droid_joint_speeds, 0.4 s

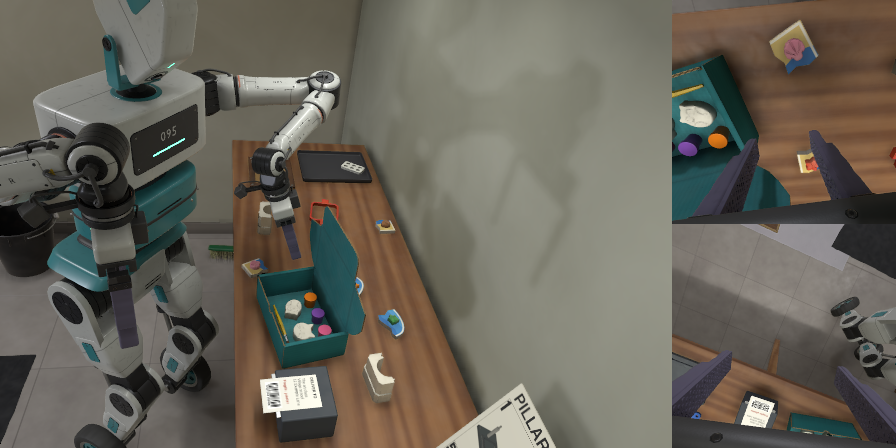R joints 149 65 -124 101 116 -107 -18, 383 -378 357, 0 0 -100, -77 64 0, 128. L joints 98 38 -109 129 72 -86 132, 383 174 106, 24 18 -95, -63 78 -1, 63. Torso joints 376. Base. Camera 850 -768 955, -29 76 -59, 89 44 13

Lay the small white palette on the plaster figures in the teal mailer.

[0.00, 0.00, 0.00, 0.00, 0.00, 0.00, 0.00, 0.00, 0.14, 1.04, -0.25, 0.46, -0.35, 0.13, -0.78, 0.51, 0.000, 0.000, 0.000, 0.000]
